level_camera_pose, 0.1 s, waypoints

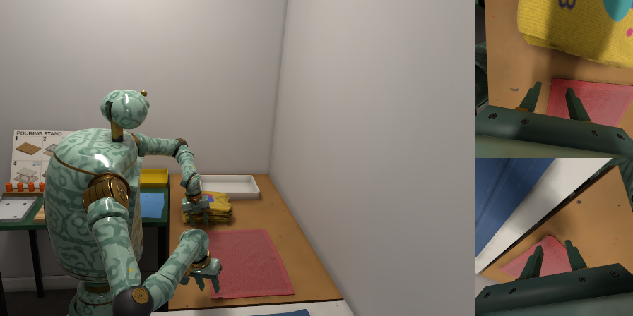R -36 829 1022, 25 94 21, -93 17 33, 43. L -108 822 1423, 19 98 9, 97 -20 15, 48. Base. Camera 878, 2 34 94, 100 -7 0
R491707506525594521407517533043 L473705606519598509597480515048 B500500500

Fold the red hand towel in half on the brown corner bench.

R490704506520597516403517515047 L473702605515599507598484514048
